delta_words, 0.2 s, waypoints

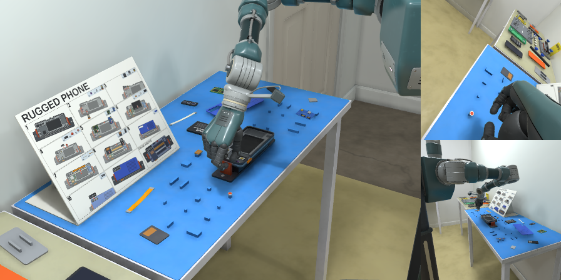R 19 723 1121, 3 100 4, -58 5 -81, 5, tips 17 32 106, 18 62 108, 7 44 74, -10 40 66, -22 39 60. Base. Camera 799, -2 50 86, 100 3 0

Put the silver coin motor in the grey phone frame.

R left 2 down 37 near 21 tipaway 0t500500500i500500500m500500500r500500499l500500500 B500500500
